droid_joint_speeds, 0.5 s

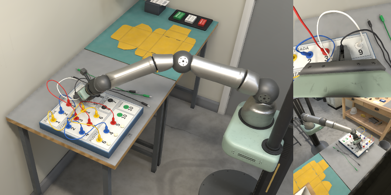R joints -9 75 41 46 90 -45 73, 850 266 60, 72 -8 -69, -11 -99 0, 11. Torso joints 493. Camera 0 1363 1284, 30 -68 -67, -89 -45 6

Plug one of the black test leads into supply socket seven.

[0.00, 0.01, 0.00, -0.01, 0.01, 0.00, -0.01, 0.76, 0.001]
